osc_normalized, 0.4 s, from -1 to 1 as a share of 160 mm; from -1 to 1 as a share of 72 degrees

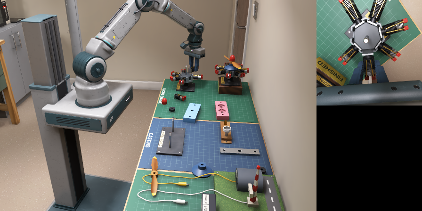R 434 480 899, -1 0 -100, -86 51 0, 25. Base. Camera 692 -1147 1530, -24 85 -47, 96 27 -1

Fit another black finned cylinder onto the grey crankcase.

[0.001, 0.001, -0.057, 0.000, 0.000, 0.000, 1.00, 0.000, 0.000, 0.000]
